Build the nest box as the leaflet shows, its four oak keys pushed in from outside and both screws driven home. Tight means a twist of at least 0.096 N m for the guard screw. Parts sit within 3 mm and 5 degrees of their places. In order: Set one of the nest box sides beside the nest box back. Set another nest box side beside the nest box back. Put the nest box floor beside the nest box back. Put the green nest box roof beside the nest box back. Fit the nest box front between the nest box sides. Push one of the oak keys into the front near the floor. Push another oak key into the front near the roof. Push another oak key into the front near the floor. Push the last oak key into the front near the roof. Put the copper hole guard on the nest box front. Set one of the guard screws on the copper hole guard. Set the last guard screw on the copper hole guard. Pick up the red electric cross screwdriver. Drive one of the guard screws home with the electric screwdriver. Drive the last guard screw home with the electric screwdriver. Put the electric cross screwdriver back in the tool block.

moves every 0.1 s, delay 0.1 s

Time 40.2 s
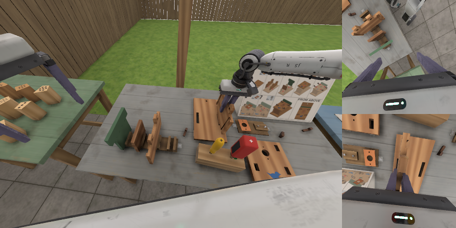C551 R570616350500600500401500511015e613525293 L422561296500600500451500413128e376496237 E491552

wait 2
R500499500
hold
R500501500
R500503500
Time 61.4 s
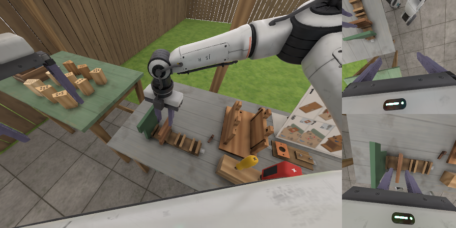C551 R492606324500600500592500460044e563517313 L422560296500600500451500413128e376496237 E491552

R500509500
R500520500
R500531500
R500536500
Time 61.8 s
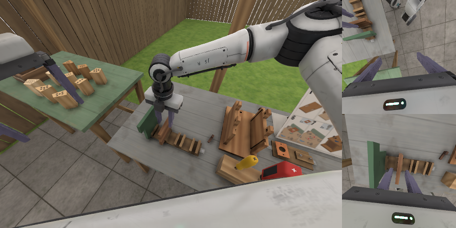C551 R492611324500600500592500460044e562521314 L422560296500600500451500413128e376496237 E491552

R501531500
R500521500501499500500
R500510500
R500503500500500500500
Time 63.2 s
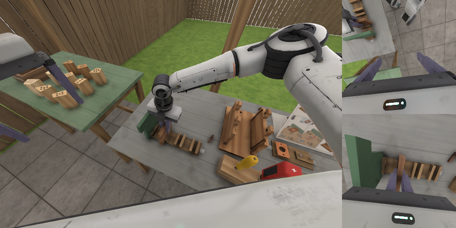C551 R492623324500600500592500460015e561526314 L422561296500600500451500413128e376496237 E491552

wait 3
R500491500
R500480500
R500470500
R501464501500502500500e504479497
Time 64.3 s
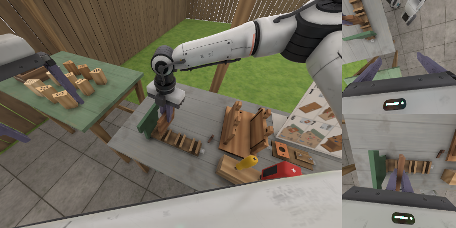C551 R495603328500600500586500449015e565516313 L422561296500600500451500413128e376496237 E491552

R510466521500518499500
R510467520500518499500
R509468520500517500500
R509469519500517500500
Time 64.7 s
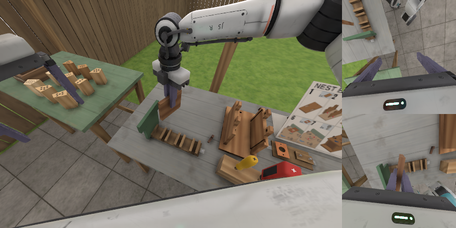C551 R499586338500600500567500425015e568508310 L422561296500600500451500413128e376496237 E491552

R508475515500513500500
R505483510500509500500
R502492506
hold
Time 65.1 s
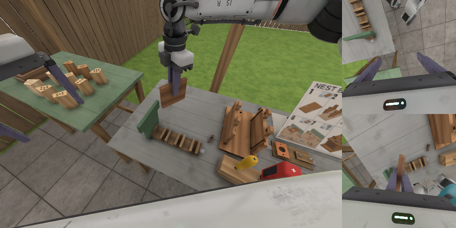C551 R502578343500600500555500416015e568505309 L422561296500600500451500413128e376496237 E491552

R500500500
hold
B500500499
B498500493
B496500481
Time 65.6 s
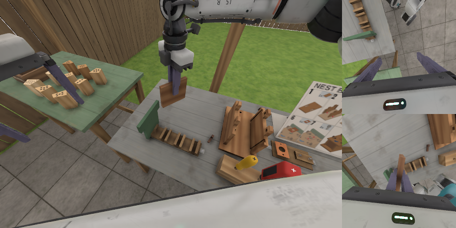C551 R502578343500600500555500417015e569505309 L423561296500600500451500413128e376496237 E491552

L501500500 B493500468
R502500500 B490500455
B487501445
R501499499500501500500 L501499500 B486501436
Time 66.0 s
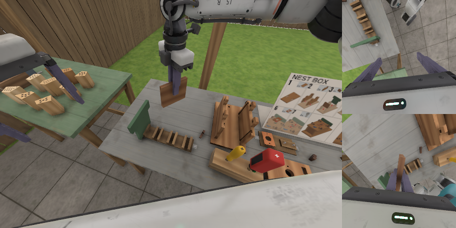C551 R502578343500600500555500417015e569505309 L423561296500600500451500413128e376496237 E491552

R500499499 B485501430
B484501427
R501500500 B483501427
B484501428
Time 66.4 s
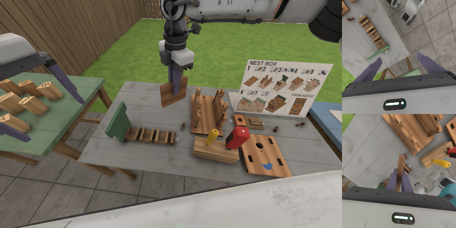C551 R502578343500600500554500416015e569505309 L423561296500600500451500413128e376496237 E491552

B485501432
B487501439
B489501449
B491500459
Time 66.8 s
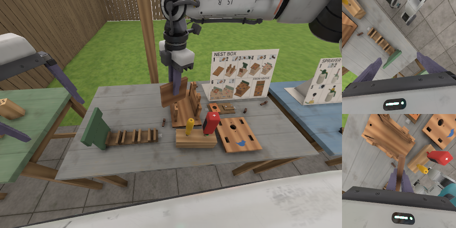C551 R502578343500600500554500416015e569505309 L423561296500600500451500413128e376496238 E491552

R499500500 B494500471
R499500500 B497500485
R498500501 L499500499
L498501499
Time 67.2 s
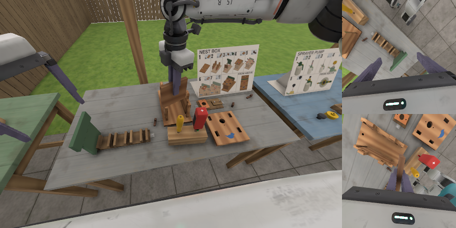C551 R502578343500600500554500416015e568505309 L423561296500600500451500413128e376496237 E491552

hold
hold
hold
R502503504500503500500
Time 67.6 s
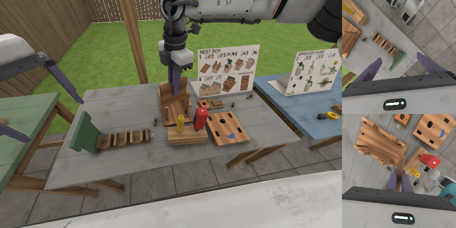C551 R502578343500600500554500416015e568505309 L422561296500600500451500413128e376496237 E491552

R504507509500508500500
R507511514500513500500
R509514519501516500500
R510516521501518500500
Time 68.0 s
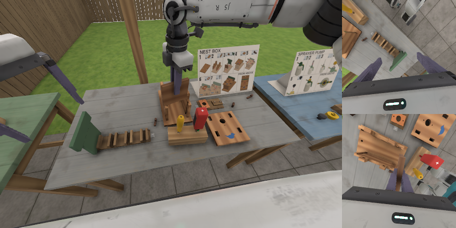C551 R504582348500600500542499409015e568507310 L422561296500600500451500413128e376496237 E491552

R510517520500517500500
R507517514500512500500
R504516507501507500500
R501509503
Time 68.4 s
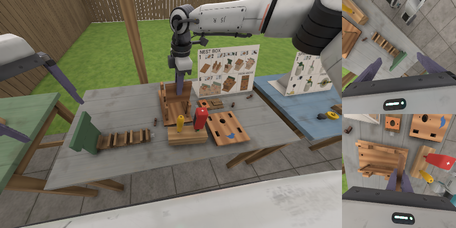C551 R507590355500600500520500402015e568512311 L422561296500600500451500413128e376496237 E491552

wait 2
R500500500
hold
R500502500
R500504500
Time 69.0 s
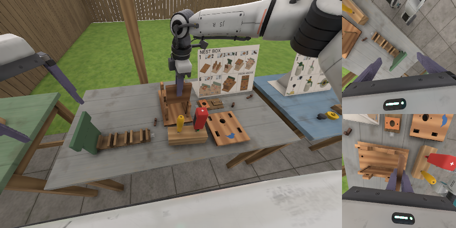C551 R508591356500600500520500402015e568513312 L422561296500600500451500413128e376496237 E491552

R500506500500500499500
R500506499
R500505500
R500505500
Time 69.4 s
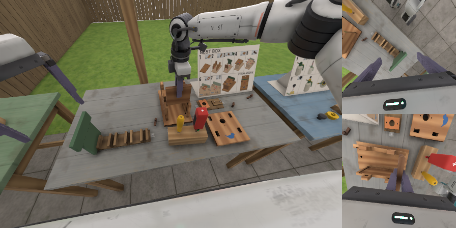C551 R507594355501600500520500402015e567514312 L422561296500600500451500413128e376496237 E491552

R500505500
R500506500
R500505500
R500503500
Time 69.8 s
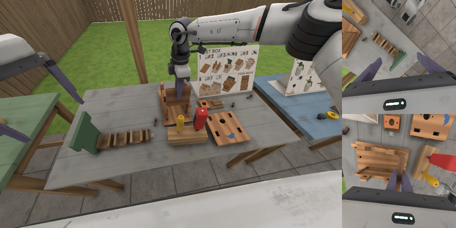C551 R507596355501600500520500402015e567515312 L422561296500600500451500413128e376496237 E491552

hold
hold
R500508500
R500517500
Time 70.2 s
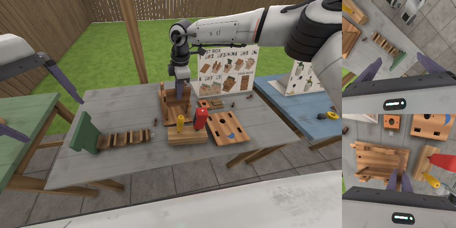C551 R507597355501600500520500402015e567516312 L422561296500600500451500413128e376496237 E491552

R500526500
R500530500500501500500
R500532500
R500531500500500501500
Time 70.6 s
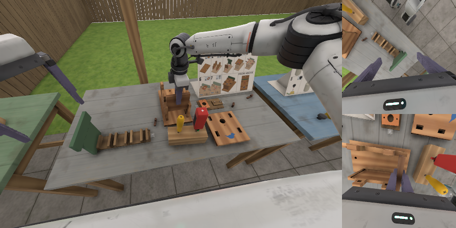C551 R507607355501600500520500402015e566520313 L422561296500600500451500413128e376496237 E491552

R501528500
R501522500
R500515500
R499509500
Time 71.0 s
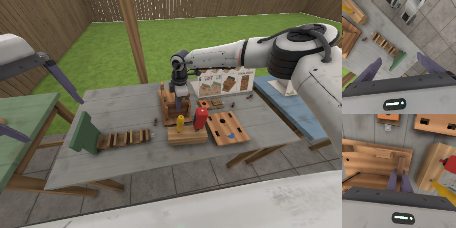C551 R508620355500600500519500402015e565527314 L422561296500600500451500413128e376496237 E491552

R499504500
R500501500
hold
hold
R500501500500500499526
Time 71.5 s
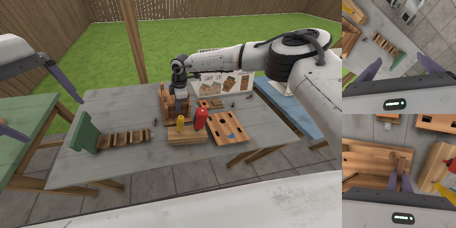C551 R507622356500600500520500402015e565528314 L422561296500600500451500413128e376496237 E491552

hold
hold
R501501500
hold
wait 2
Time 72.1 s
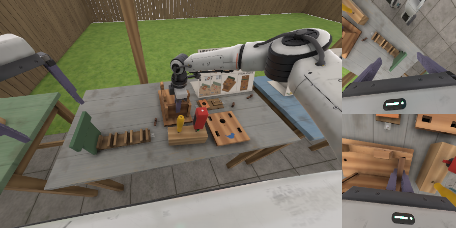C551 R507622356500600500520500402015e565528315 L422561296500600500451500413128e376496237 E491552

hold
hold
hold
hold
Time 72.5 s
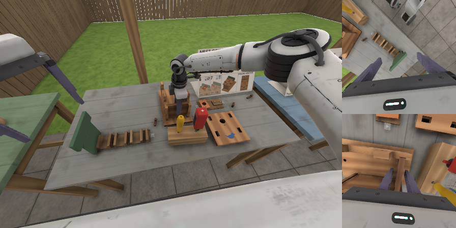C551 R508622356501600500520500402041e565528315 L422561296500600500451500413128e376496237 E491552

hold
R500491500 L499502501500496500500
R499481500500500501500 L498504502500492500500e497506502
R499474500 L496506503500488500500e496509503
R500470500 L495508504500484500500
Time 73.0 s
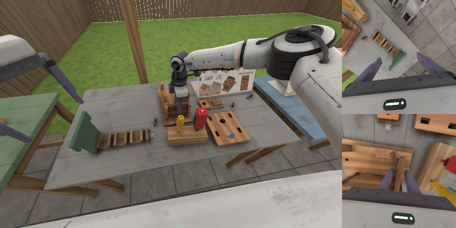C551 R507617356500600500519500402041e566525314 L422562296500600500458500409128e375498238 E491552

R502466498 L495509505500481500500
R505464495 L495510505500481500500
R513463488500498500500 L495510504500482500500
R522463481499496500500e530474489 L495509504500481500500e496509502
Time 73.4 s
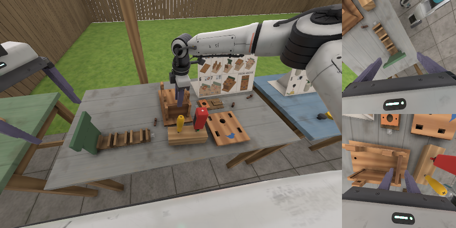C551 R509602354500600501520501402041e572516312 L420566298500600499485500401128e374500239 E491552

R527463478499495500500 L495509505501481500500e496510503
R527464477499495500500 L495510505501482500460
R528466475499494500500 L495509505500482500460
R531469473499494500500 L495509505500481500460
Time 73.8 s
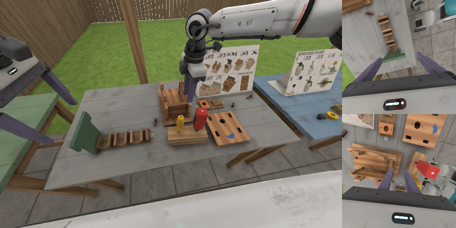C551 R521586344499600500527500404041e587506305 L417571300500600500514500401128e373503240 E491552

R533472472499494500500 L495510504500481500460e497509502
R534474470499494499500 L495509504500482500460e497509502
R535476470499494499500 L495509505500482500465
R535476470499493500500 L495509505500481501500
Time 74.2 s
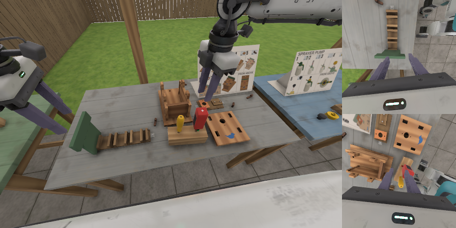C551 R533575334499600500535501406041e599503297 L415574302501600500538500407059e372505240 E491552

R535476470499493500500 L495510505500481501500
R533477471499494499500 L495509505501482500500
R526482478499495499500 L495509504501482500500e497509501
R518488485 L495510504500482500500e497510502
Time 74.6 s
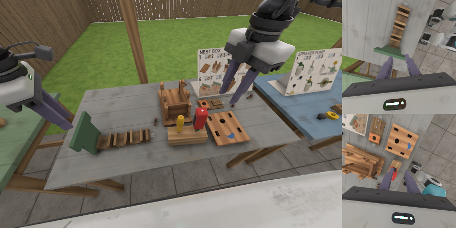C551 R550563320499600501544501410041e616505282 L413578305500600500565500424045e372507242 E491552

R509495492499498499500 L494510505500481500500
L494509505500481500500
R500500500 L495509505500482500500
L495510505500482500500
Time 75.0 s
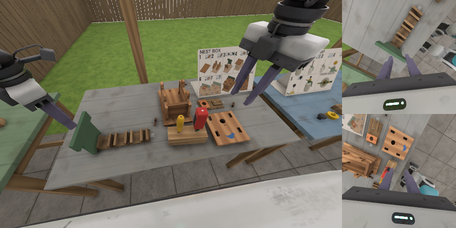C551 R553561317500600500547500412041e618505281 L410583306500600500584500446045e371509243 E491552

L495510505500481500500
R500500500 L495509505500481500500e498507502
L495509504500482500500e498508502
L495509504501482501500
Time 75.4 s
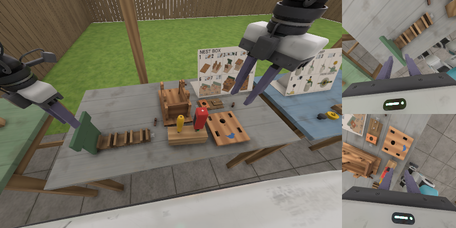C551 R553561317500600500547500412041e618505281 L408587309500600500596500472045e371512244 E491552

L495509505501481501500
L495510505500481500500
L495510505500482500500
L495509504500483500500
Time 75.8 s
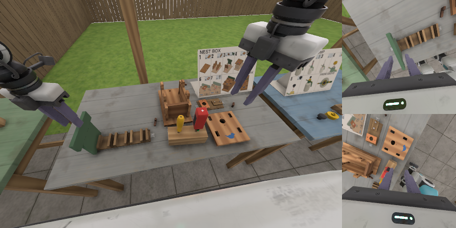C551 R553561317500600500547500412041e618505281 L406591311500600500600500501045e371513245 E491552

L496506503500486500500
L497505502500490500500
hold
hold
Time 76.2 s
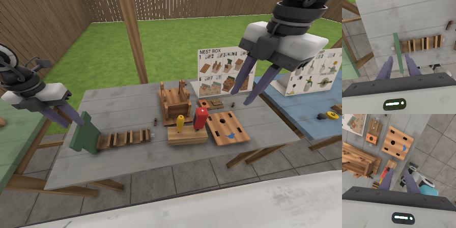C551 R553561317500600500547500412041e618505281 L404594312500600500598500518045e371514246 E491552

hold
L500509500
L500519501
L500530500e498515504
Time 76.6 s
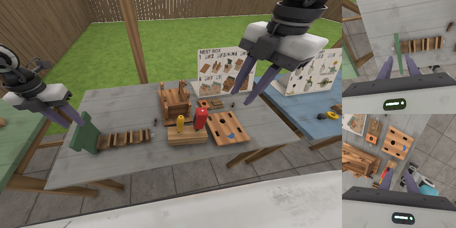C551 R553561317500600500547500412041e618505281 L404597312500600500598500519045e371515246 E491552

L500535500
L500531500
L500521501
L500510500
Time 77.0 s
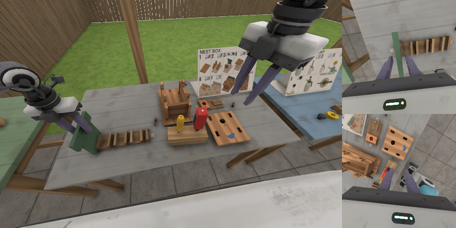C551 R553561317500600500547500412041e618505281 L404609312500600500598500519045e371520248 E491552

hold
hold
L500500500501499500460
L500500500501499500460
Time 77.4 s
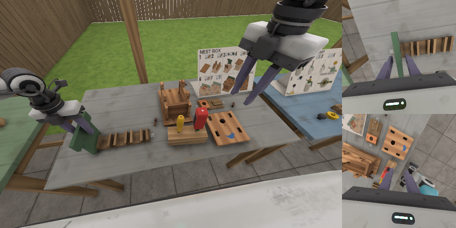C551 R553561317500600500547500412041e618505281 L404611312500600500598500519045e371521249 E491552

L500500500500500500460
L501500500499501500470
hold
L500500499500500500500
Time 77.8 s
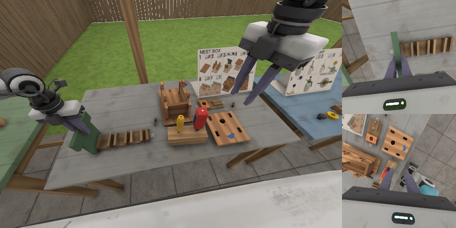C551 R553561317500600500547500412041e618505281 L405611312500600500598500519015e371521249 E491552

hold
L500500500
hold
hold
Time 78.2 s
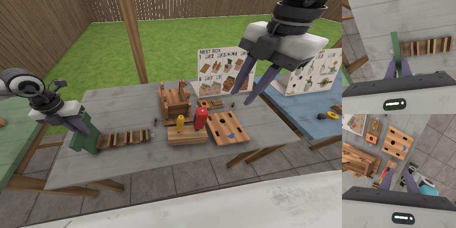C551 R553561317500600500547500412041e618505281 L405611312500600500598500519015e371521249 E491552

hold
hold
L500491500
L500480500500500499500
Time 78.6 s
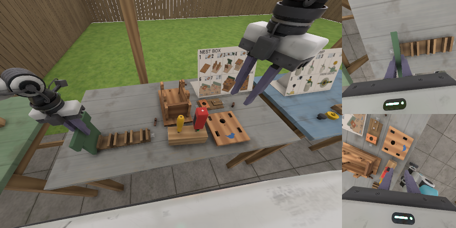C551 R553561317500600500547500412041e618505281 L405610312500600500598500519015e371521248 E491552

L500469500
L497463501500501500500
L484465505500506500500
L470471510499512500500e499492493
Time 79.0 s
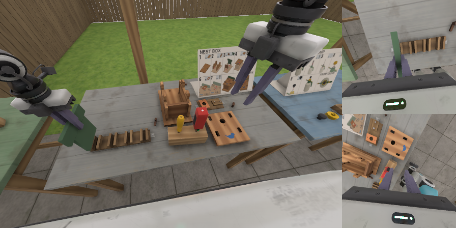C551 R553561317500600500547500412041e618505281 L402596313500600500599500515015e370517245 E491552

L461474512500515500500e500493496
L459473513500516500500
L458473513500516501500
L458473514501516501500
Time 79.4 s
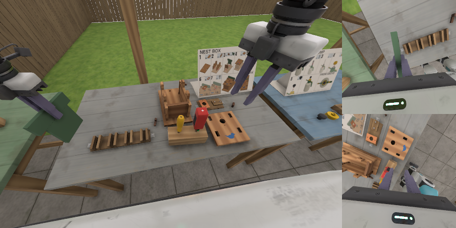C551 R553561317500600500547500412041e618505281 L384584318501600500600499492015e370515244 E491552

L458474514501517501500
L458474513500517501500
L459474513500517501500
L461475513500516501500
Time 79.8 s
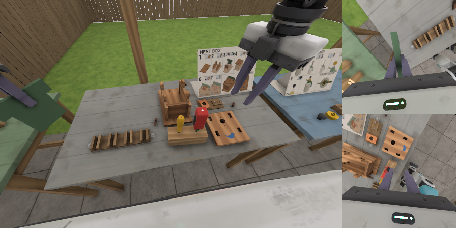C551 R553561317500600500547500412041e618505281 L368574323501600500595499470015e372514247 E491552

L469480510501512501500
L479486507501508501500
L489493503500505501500
hold
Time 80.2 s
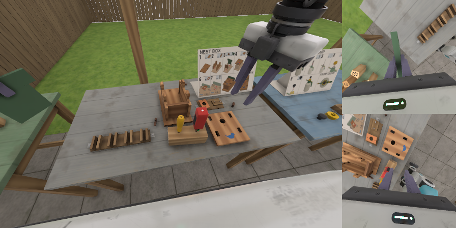C551 R553561317500600500547500412041e618505281 L356566327501600500589499455015e376512255 E491552

L499500500
hold
hold
hold
B500500495
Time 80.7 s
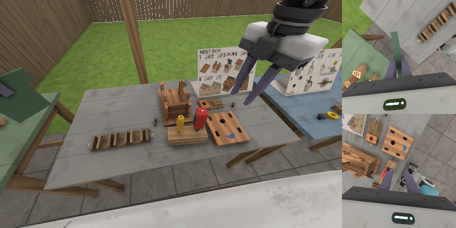C551 R553561317500600500547500412041e618505281 L355566327500600500589500454015e377511256 E491552

B500500486
B500500475
L502499501 B500500464
R501500500 B500500455
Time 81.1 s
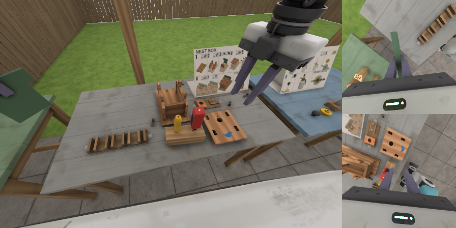C551 R553561317500600500547500412041e619505279 L356566327501600500589499454015e378511258 E491552

L501499501 B500500447
R501500499 L501499501 B500500440
R501500499500501500500 B500500433
B500500428
